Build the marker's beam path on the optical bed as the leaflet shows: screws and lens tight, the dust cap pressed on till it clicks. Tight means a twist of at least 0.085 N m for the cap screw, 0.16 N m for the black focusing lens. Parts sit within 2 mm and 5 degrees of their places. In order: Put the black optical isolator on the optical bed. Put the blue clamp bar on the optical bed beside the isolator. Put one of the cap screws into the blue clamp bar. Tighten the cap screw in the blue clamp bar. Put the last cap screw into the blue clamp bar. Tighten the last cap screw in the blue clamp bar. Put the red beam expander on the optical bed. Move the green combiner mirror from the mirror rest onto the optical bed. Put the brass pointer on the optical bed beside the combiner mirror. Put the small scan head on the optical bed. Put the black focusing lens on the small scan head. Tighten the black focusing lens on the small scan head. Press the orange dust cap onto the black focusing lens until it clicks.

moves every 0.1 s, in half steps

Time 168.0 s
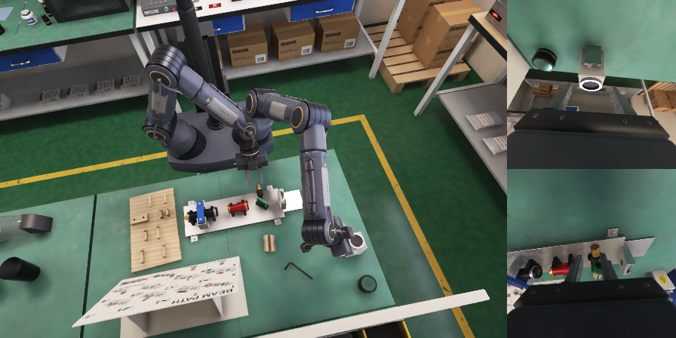C560 R480739380508589455599496511032e425629417 L558729320556582511480500598074e524657388

R446456492502540482540
R429458480502552475540
R417462471502560471538
R410466467502564469500
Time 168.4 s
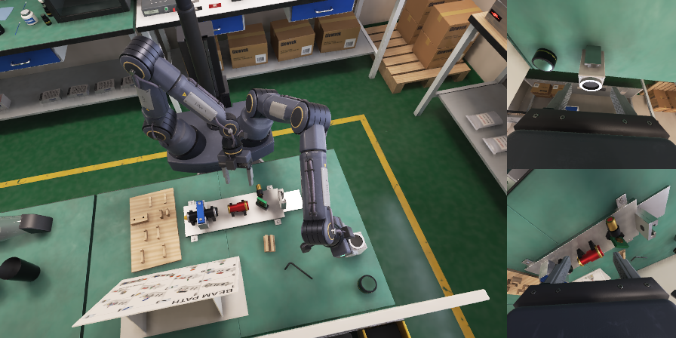C560 R464730375507588454593477471088e410624420 L557729320556582511480500598074e524657388

R408468466500568468500
R409472464500568468500
R407472464501570466500
R405474463500570464500
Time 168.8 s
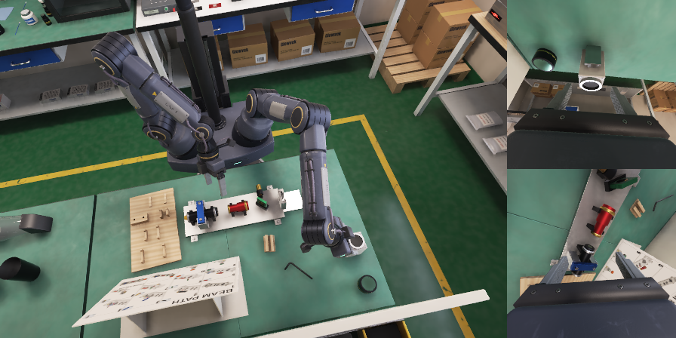C560 R444724367505587451557458430090e391621423 L557729320556582511480500598074e524657388

R409478464499566466500
R409480464499566466500
R407480464499568466500
R408482466500566464500
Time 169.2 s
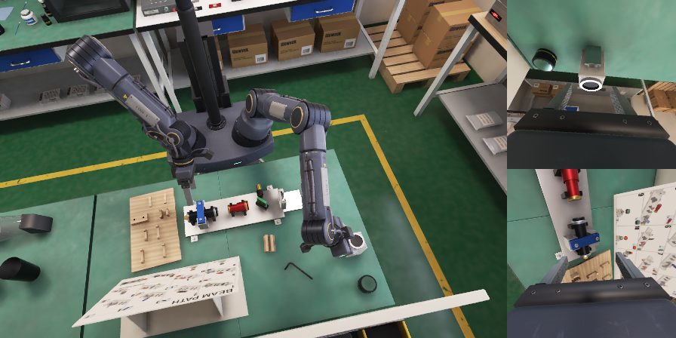C560 R424720358503586449504449414090e372623424 L557729320556582511480500598074e524657388

R407484464498568463500
R407486464498568463500
R410490465497566465500
R418492468496560467500e445526517
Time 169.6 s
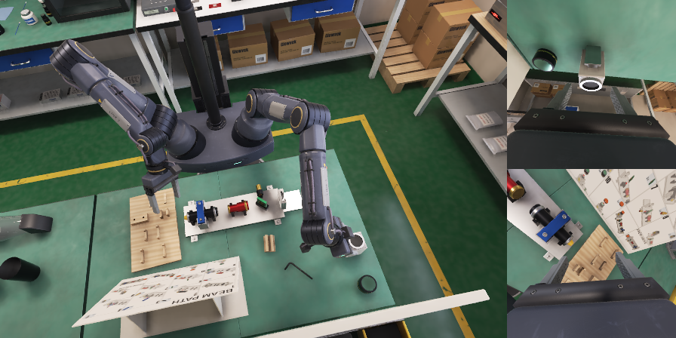C560 R404718350501585447449455427090e356629428 L557729320556582511480500598074e524657388

R424492470496554469500e454524518
R440492477498544474500
R455494484500532483500
R475496492499518491500
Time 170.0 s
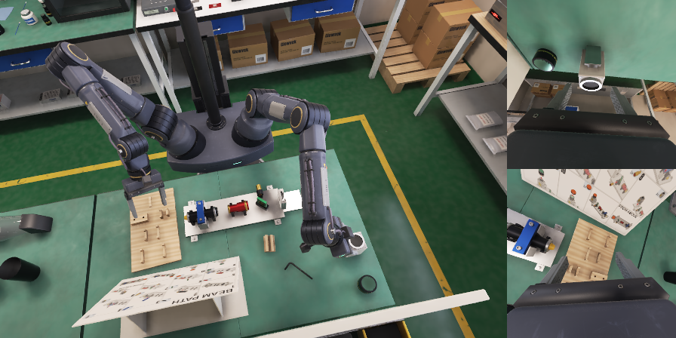C560 R392717346500584446423465446090e348633432 L557729320556582511480500598074e524657388

R489498496498510495500
hold
hold
R499498502
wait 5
R501498503
hold
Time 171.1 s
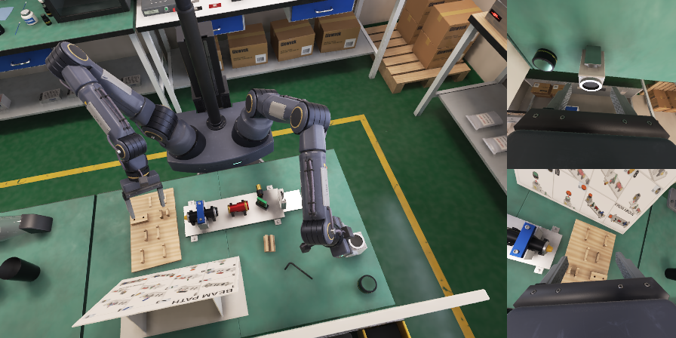C560 R392717345500584445421466449090e348633432 L557729320556582511480500598074e524657388

hold
R501500503 L501502503
L505506504
L513518505
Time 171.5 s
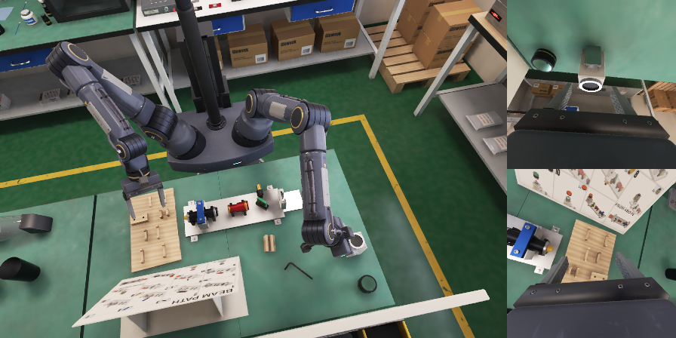C560 R392717345500584445421466449090e348633432 L558730320556582511480500598074e525658388

L520528505
L523536506
L525536507
L519528506
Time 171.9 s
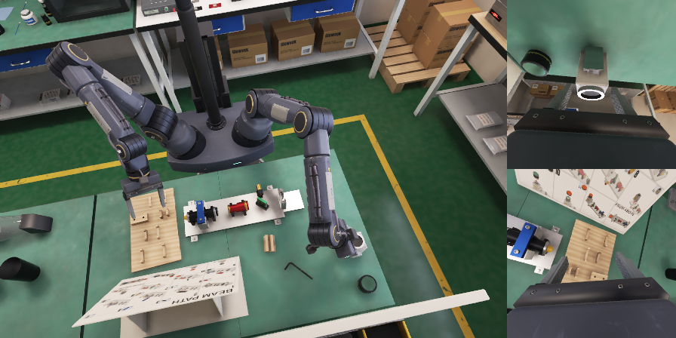C560 R392717345500584445421466449090e348633432 L563737321556582512480500598074e527661387

L513520505
L507510504
L503504503
hold
hold
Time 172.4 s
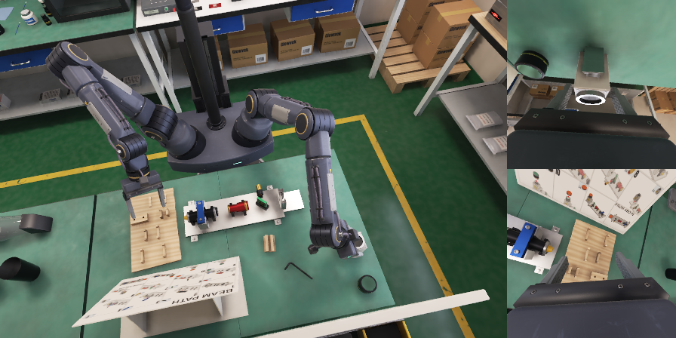C560 R392717345500584445421466449090e348633432 L564740321556582511480500598074e528662387

L499498502499500502460
L499498502499500502460
L502498501500500500460
hold
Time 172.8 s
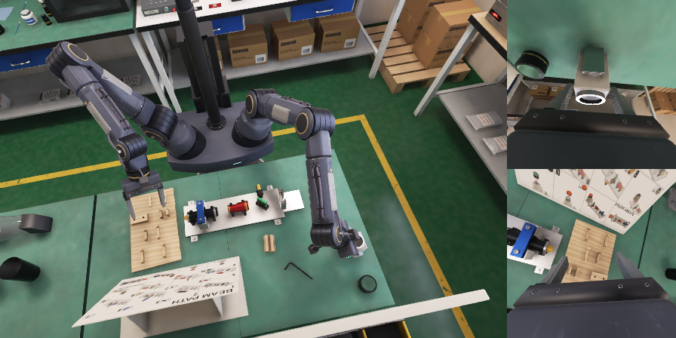C560 R392717345500584445421466449090e348633432 L565740321556582511480500598064e528662387

L499498502500500500460
L499498502500500500490
L499498502500500500490
L499498502500500500490
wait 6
L497496501
hold
hold
hold
L499494502
L499492502
L499484504
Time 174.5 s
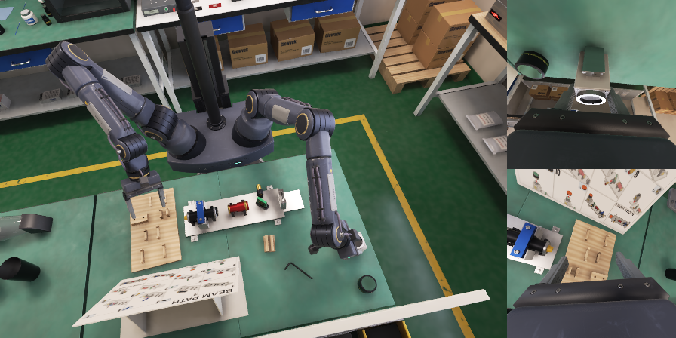C560 R392717345500584445421466449090e348633432 L564740321556582512480499598058e528662387

L496476505
R499498504 L488466511
L479458518
L468454531
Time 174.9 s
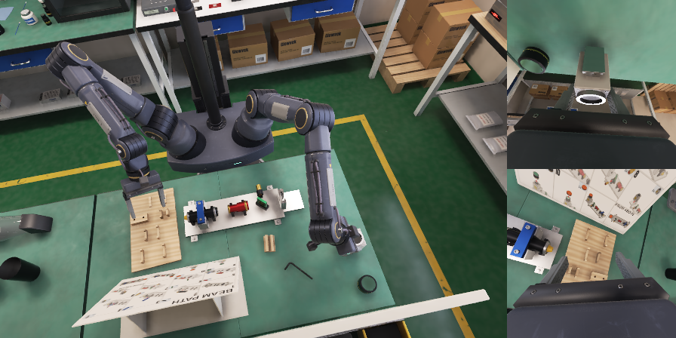C560 R392717345500584445421466449090e348633432 L562734323556582511480500598058e527658390

L455454546
L440456558
L431460565
L428464568501502498500
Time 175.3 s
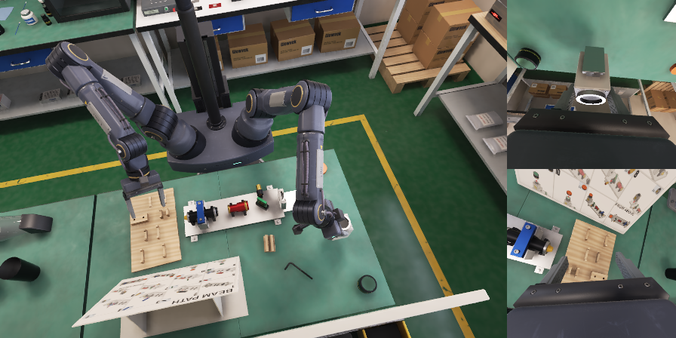C560 R392717345500584445421466449090e348633432 L550726334556582511481500598058e524646400

L427468572
L424472573
L424472573
L424476573e491472544
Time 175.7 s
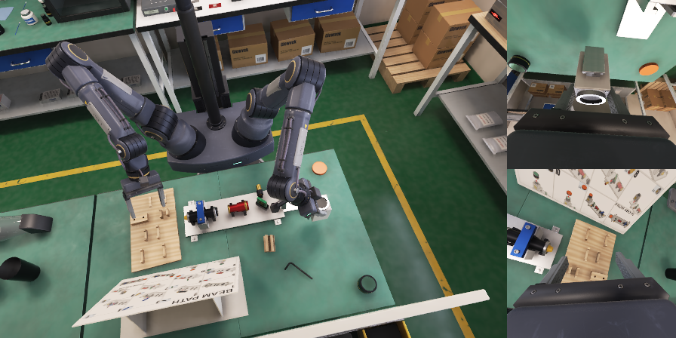C560 R392717345500584445421466449090e348633432 L534720350557582510482500598058e520636411

L425480571
L433488566502500501500
L440494558
L458502543500500500500
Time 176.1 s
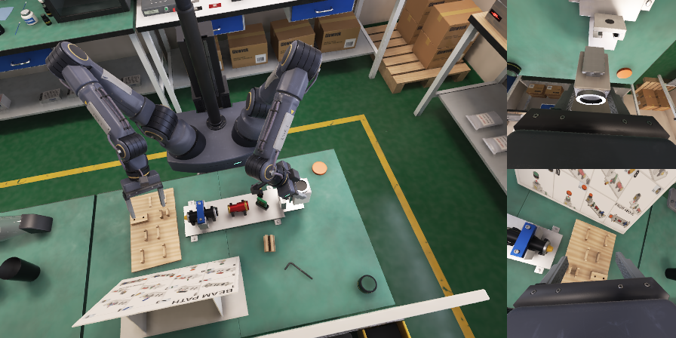C560 R392717345500584445421466449090e348633432 L520718364556582511482500598058e518632418

L471508528
L482512515
L491510508
L497504503
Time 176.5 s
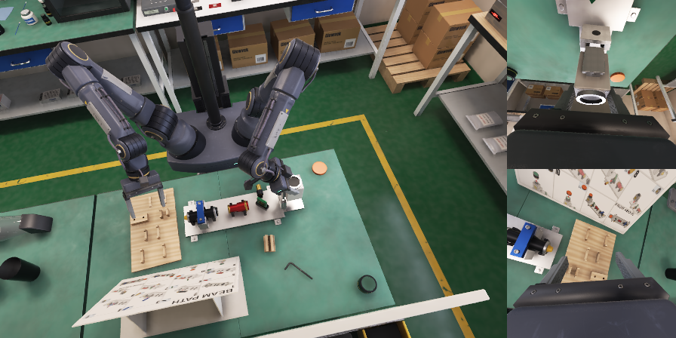C560 R392717345500584445421466449090e348633432 L516721368556582510482500598058e517631418

L499500504
hold
hold
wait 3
L500496500500502500500
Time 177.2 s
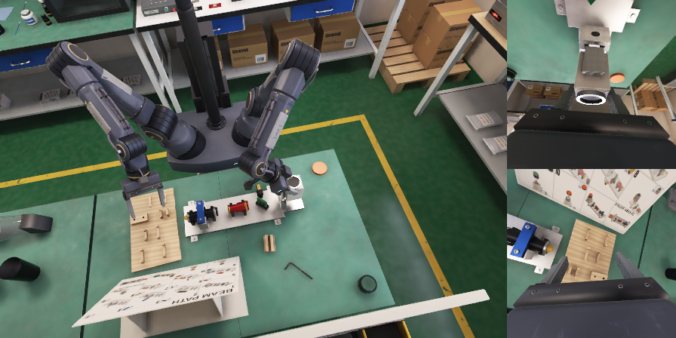C560 R392717345500584445421466449090e348633432 L516721368556582510482500598058e517631418

L502498501
L503500503
L501502503
L499504502
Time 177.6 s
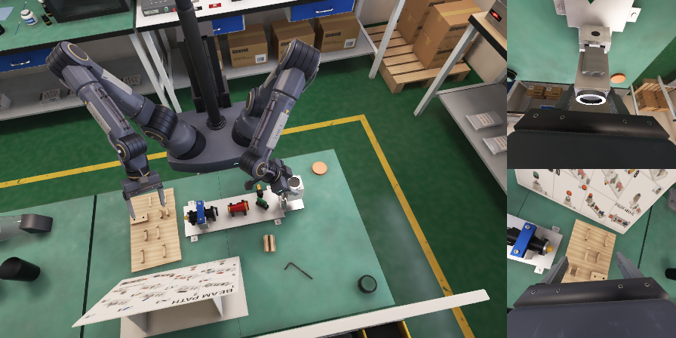C560 R392717345500584445421466449090e348633432 L516722368556582510483500598058e518632418

L499504502
L499504502
L499504502
L499502502
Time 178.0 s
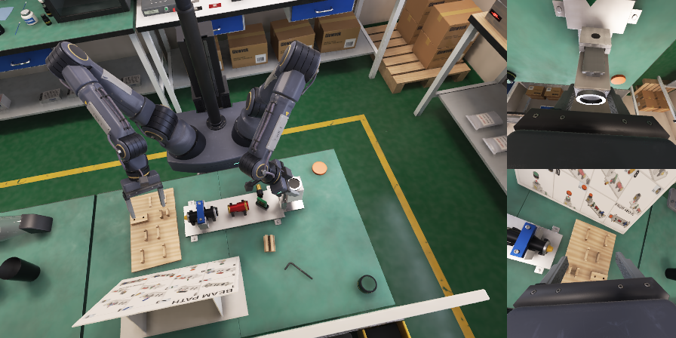C560 R392717345500584445421466449090e348633432 L516724368556582510483500598058e518632417

hold
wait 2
L499498502
L499502502
L499512502
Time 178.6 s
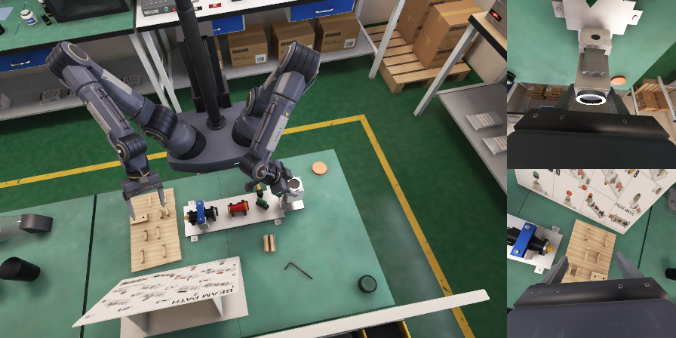C560 R392717345500584445421466449090e348633432 L516725368556582510483500598058e518632416

L499522502
L499532502
L499538502
L499536502
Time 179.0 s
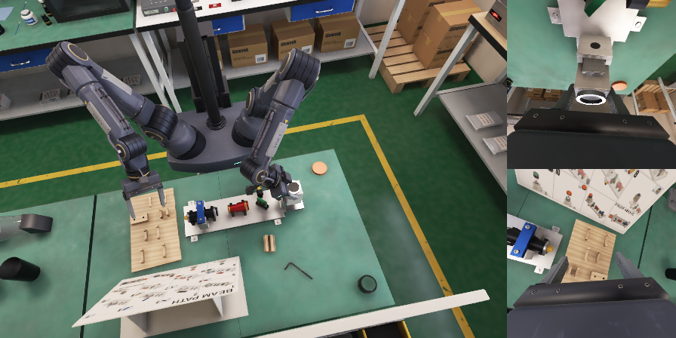C560 R392717345500584445421466449090e348633432 L516733368556582510483500598058e517634412

L499530502
L499520502
L499512502
L499504502
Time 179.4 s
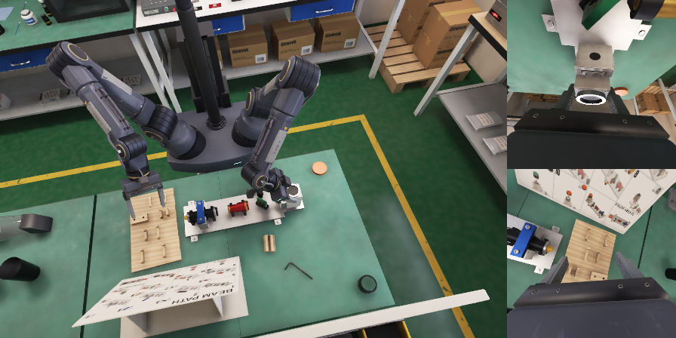C560 R392717345500584445421466449090e348633432 L516738368556582510483500598058e517637408

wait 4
L499496502
hold
hold
hold
L499498502500500500514
hold
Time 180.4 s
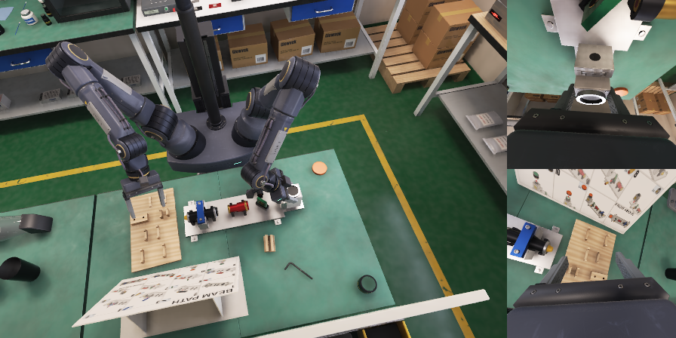C560 R392717345500584445421466449090e348633432 L516738368556582510483500598058e517637408

hold
hold
L501500503
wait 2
L499500502
L497496501
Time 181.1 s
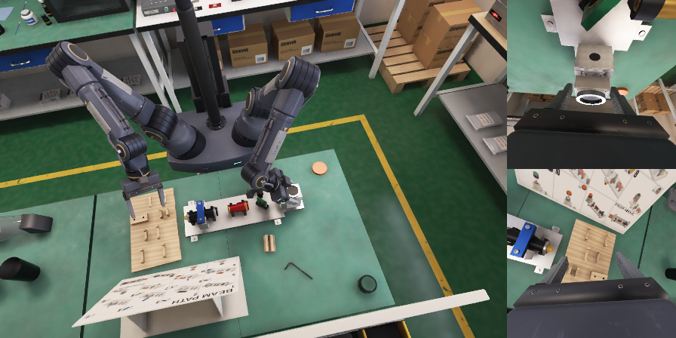C560 R392717345500584445421466449090e348633432 L516738368556582510483500598072e517637408

L492488499
L491480497500502500500
L491472490499504502500
L497466478499508502497
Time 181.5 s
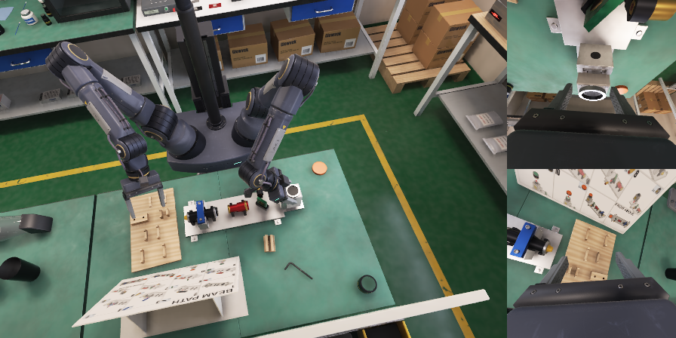C560 R392717345500584445421466449090e348633432 L514735366556582509484500599072e516635409

L510464463501514504497
L526466450500522506500
L543474436498528506500
L556480428498530506500
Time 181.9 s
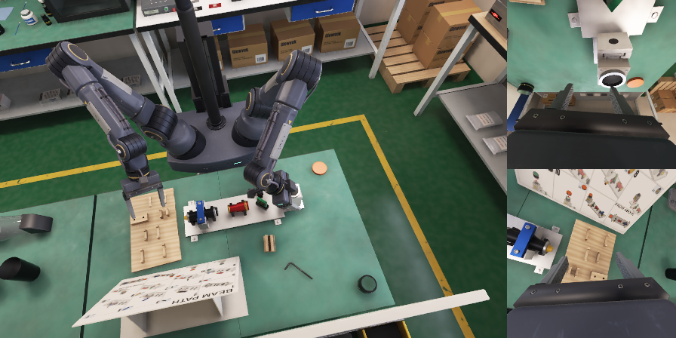C560 R392717345500584445421466449090e348633432 L519728356553585501499499600069e519635412

L562486424499532504500
L563490420499534504500
L564496418499536504500
L563502420497536501500
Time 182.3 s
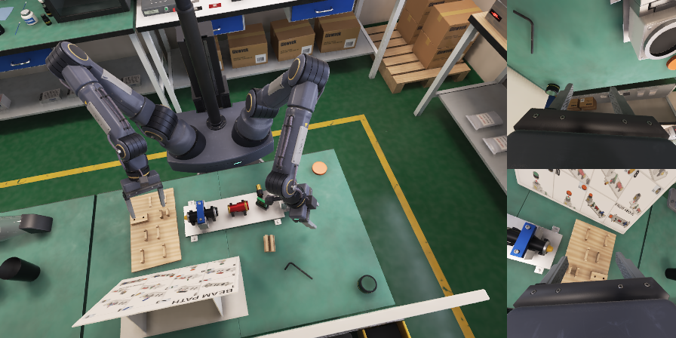C560 R392717345500584445421466449090e348633432 L531726340550586490521499598069e524638411

L566508419497536501500
L564514418496536499500
L563518420496536499500
L563522422495536496500
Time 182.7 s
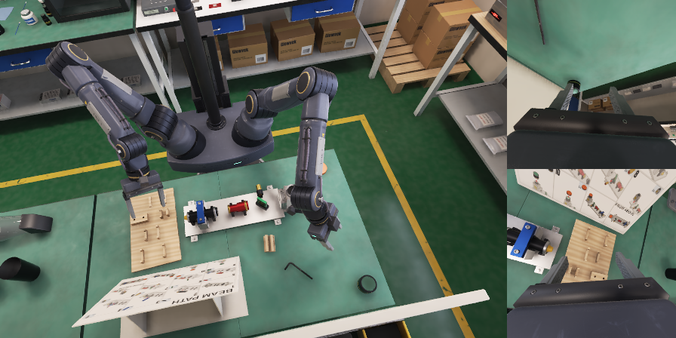C560 R392717345500584445421466449090e348633432 L547729320544586475550500587069e530645405

L560528423495534496500
L558532425495532496500
L553534431495528496500e534560469
L548536440496526494500e531560471
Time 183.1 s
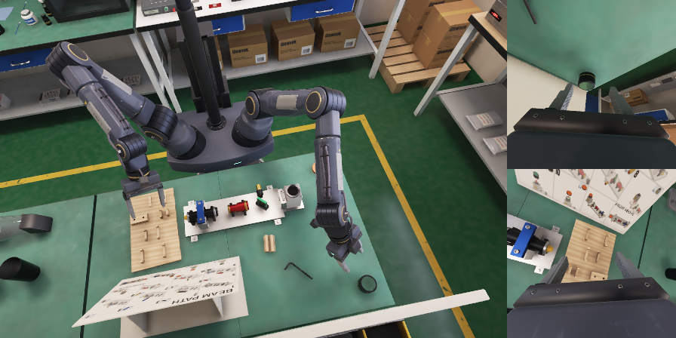C560 R392717345500584445421466449090e348633432 L560735303539584463569500573069e537657398

L536532455496520494500
L527526465495512496500
L514520477496506499500
L508512490498504499500
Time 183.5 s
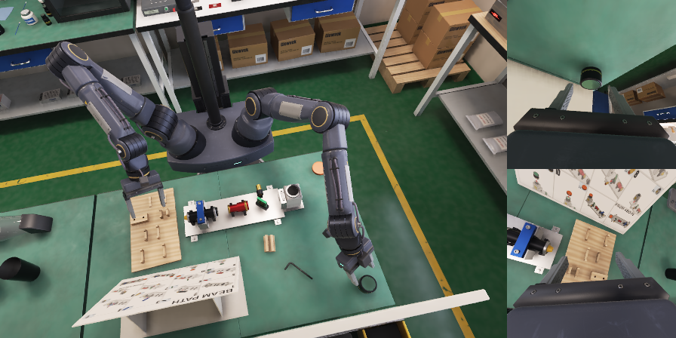C560 R392717345500584445421466449090e348633432 L567741295537582457576500565069e540665394

L503504497
hold
L497500501
hold
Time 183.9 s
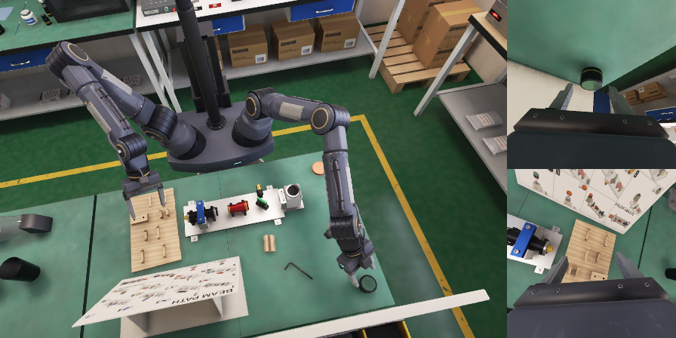C560 R392717345500584445421466449090e348633432 L567742294537582456577500564069e540666393

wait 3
L502500501
L503506497
L507518492
L513528486
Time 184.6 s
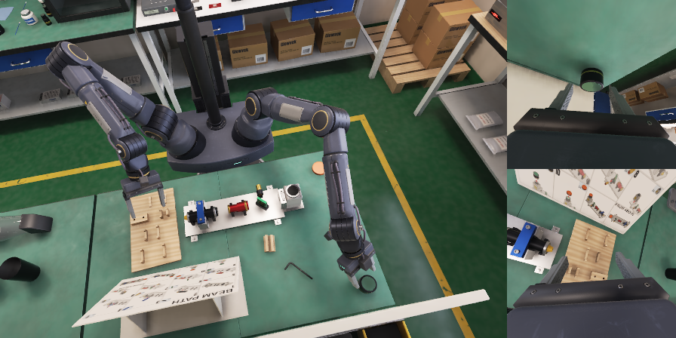C560 R392717345500584445421466449090e348633432 L568744293537582456576500564069e541668392

L517536481
L517534481
L513528486
L510518491
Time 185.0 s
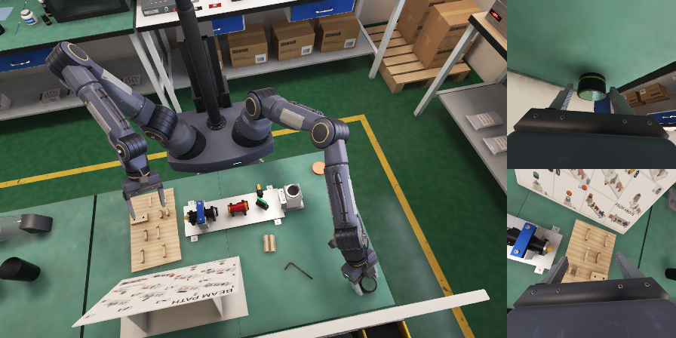C560 R392717345500584445421466449090e348633432 L571751289537582456576500564069e541676388

L506510496
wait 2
L499498502500500500460
L499498502500500500460
L499498502500500500460
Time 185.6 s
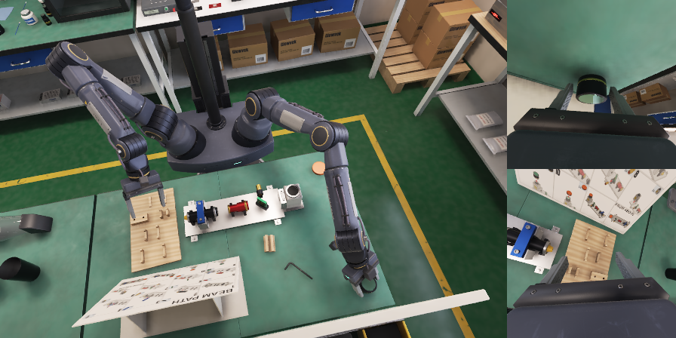C560 R392717345500584445421466449090e348633432 L572754288537582456576500564069e541678387

hold
hold
L499498502500500500460
L499498502500500500490
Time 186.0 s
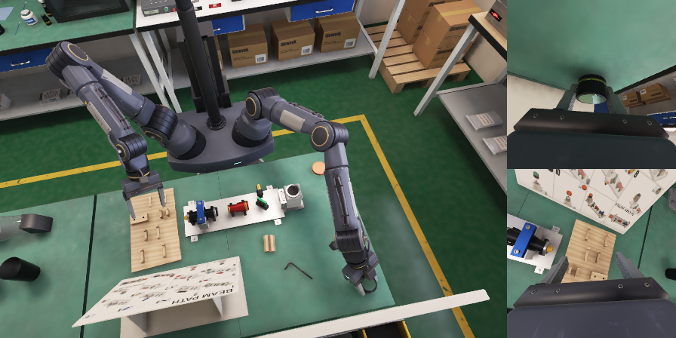C560 R392717345500584445421466449090e348633432 L572754288537582456577500564053e541678387

L499498502500500500490
L499498502500500500490
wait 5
L499494502
L497486503
L496478507498498499500
L488468517499496502500
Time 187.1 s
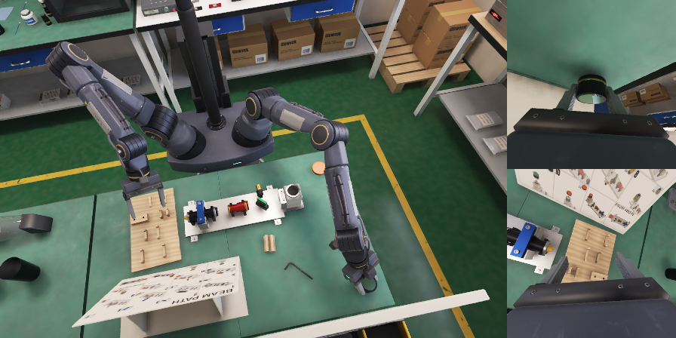C560 R392717345500584445421466449090e348633432 L572752288537582456576500565053e541676388

L479460531500494500500
L467458548500492500500
L456458561502490501500
L449458575503486503500
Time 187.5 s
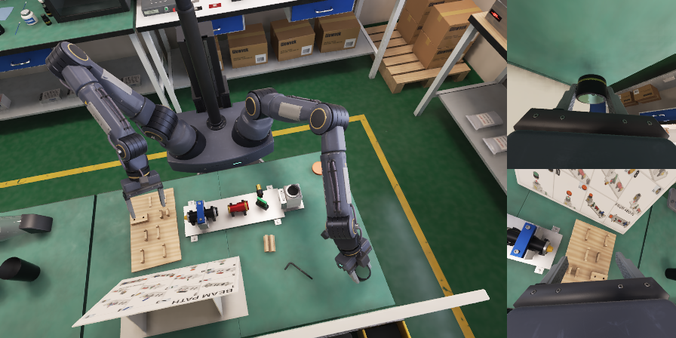C560 R392717345500584445421466449090e348633432 L567744296539582458573500568053e539663394

L444462582501484503500e482432547
L441464586502484501500
L437464586502484501500
L438466589502482501500
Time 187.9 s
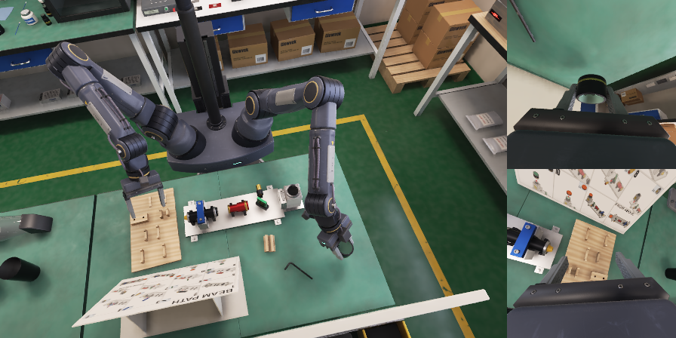C560 R392717345500584445421466449090e348633432 L554736314543583463565500576053e533648405

L440470589502482501500
L437470591502482501500
L437470591502484501500
L438474589502484501500
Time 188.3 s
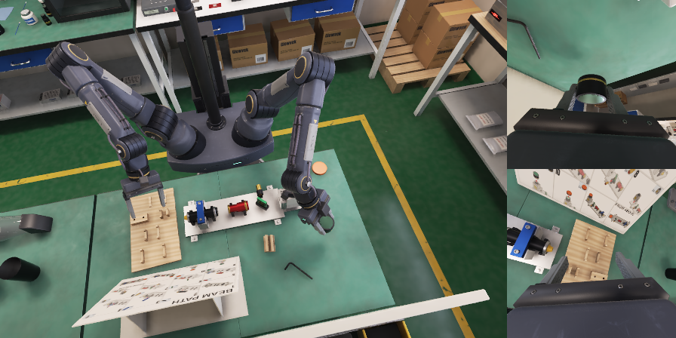C560 R392717345500584445421466449090e348633432 L541730333547583469554500584053e527637416

L439476587502482501500
L438476589501482498500
L439480587501484498500
L446486579501486498500
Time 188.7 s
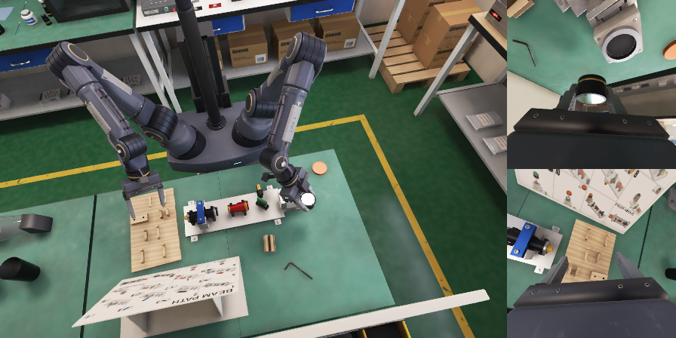C560 R392717345500584445421466449090e348633432 L526724354551583476542500591053e522631426

L453492570501486498500
L463502553500490500500
L472510537500492500500
L485512520
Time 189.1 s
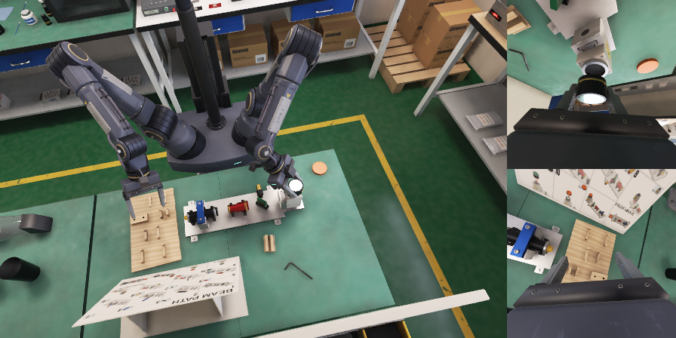C560 R392717345500584445421466449090e348633432 L518724365553582480536500593053e520629430

L492510510
L498506506
L499504504
hold
